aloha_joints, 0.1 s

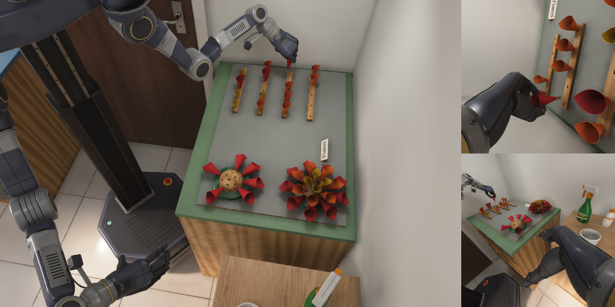R joints 17 44 -11 45 65 -104 -47, 501 -122 174, -55 42 -72, 52 85 10, 96, tips 15 -12 123, 21 106 124, 4 106 125, -13 107 122, -28 104 102. L joints 87 37 5 58 35 -71 -103, 191 764 126, -3 48 -88, -100 -5 1, 11, tips 15 -29 124, 15 -65 125, 7 -44 65, -10 -41 57, -21 -41 52. Torso joints 698. Base. Camera 899 -103 1066, -45 34 -83, 65 76 -5
[1.518, 0.650, 0.094, 1.021, 0.617, -1.239, -1.804, 0.11, 0.015, -0.029, 0.124, 0.015, -0.065, 0.125, 0.007, -0.044, 0.065, -0.010, -0.041, 0.057, -0.021, -0.041, 0.052, 0.289, 0.773, -0.196, 0.783, 1.141, -1.815, -0.818, 1.00, 0.015, -0.012, 0.123, 0.021, 0.106, 0.124, 0.004, 0.106, 0.125, -0.013, 0.107, 0.122, -0.028, 0.104, 0.102, 0.698, 0.000, 0.000, 0.000]

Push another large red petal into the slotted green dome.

[1.485, 0.640, 0.096, 1.098, 0.534, -1.294, -1.568, 0.00, 0.016, -0.038, 0.122, 0.016, -0.057, 0.123, 0.007, -0.044, 0.064, -0.010, -0.041, 0.057, -0.021, -0.041, 0.052, 0.288, 0.772, -0.196, 0.785, 1.141, -1.815, -0.817, 1.00, 0.015, -0.012, 0.123, 0.021, 0.106, 0.124, 0.004, 0.106, 0.125, -0.013, 0.107, 0.122, -0.028, 0.104, 0.102, 0.698, 0.000, 0.000, 0.000]
